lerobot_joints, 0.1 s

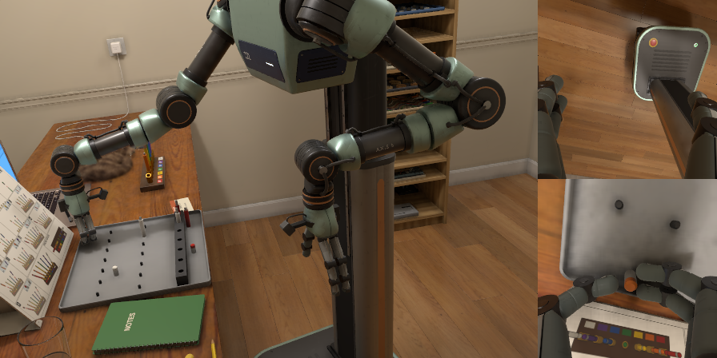R joints 34 6 45 5 -79 -103, 576 -294 764, -1 0 -100, -15 99 0, 16, tips 0 -17 130, 12 16 130, -12 16 131. L joints -57 14 141 8 -83 101, 131 260 840, 0 0 -100, 0 -100 0, 126, tips 0 75 145, 12 -74 147, -12 -74 147. Torso joints 788. Base. Camera 514 1046 1429, -31 -86 -40, -92 38 -9
{"right_j1.pos": 33.9, "right_j2.pos": 5.7, "right_j3.pos": 44.7, "right_j4.pos": 4.8, "right_j5.pos": -79.0, "right_j6.pos": -102.6, "right_grip.pos": 13, "right_thumb_x.pos": 0.0, "right_thumb_y.pos": -17.2, "right_thumb_z.pos": 129.6, "right_index_x.pos": 11.5, "right_index_y.pos": 16.3, "right_index_z.pos": 130.4, "right_middle_x.pos": -11.5, "right_middle_y.pos": 16.0, "right_middle_z.pos": 131.1, "left_j1.pos": -57.1, "left_j2.pos": 13.9, "left_j3.pos": 140.7, "left_j4.pos": 7.7, "left_j5.pos": -82.9, "left_j6.pos": 100.8, "left_grip.pos": 100, "left_thumb_x.pos": 0.0, "left_thumb_y.pos": 75.1, "left_thumb_z.pos": 145.5, "left_index_x.pos": 11.5, "left_index_y.pos": -74.1, "left_index_z.pos": 146.5, "left_middle_x.pos": -11.5, "left_middle_y.pos": -74.1, "left_middle_z.pos": 146.5, "t1.pos": 788.2, "forward.pos": 0.0, "left.pos": 0.0, "turn_left.pos": 0.0}

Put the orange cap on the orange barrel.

{"right_j1.pos": 33.9, "right_j2.pos": 5.7, "right_j3.pos": 44.7, "right_j4.pos": 4.8, "right_j5.pos": -79.0, "right_j6.pos": -102.6, "right_grip.pos": 6, "right_thumb_x.pos": 0.0, "right_thumb_y.pos": -12.2, "right_thumb_z.pos": 129.6, "right_index_x.pos": 11.5, "right_index_y.pos": 11.3, "right_index_z.pos": 130.4, "right_middle_x.pos": -11.5, "right_middle_y.pos": 11.0, "right_middle_z.pos": 130.1, "left_j1.pos": -57.1, "left_j2.pos": 13.9, "left_j3.pos": 140.7, "left_j4.pos": 7.7, "left_j5.pos": -82.9, "left_j6.pos": 100.8, "left_grip.pos": 100, "left_thumb_x.pos": 0.0, "left_thumb_y.pos": 75.1, "left_thumb_z.pos": 145.5, "left_index_x.pos": 11.5, "left_index_y.pos": -74.1, "left_index_z.pos": 146.5, "left_middle_x.pos": -11.5, "left_middle_y.pos": -74.1, "left_middle_z.pos": 146.5, "t1.pos": 788.2, "forward.pos": -0.1, "left.pos": -0.2, "turn_left.pos": 0.0}
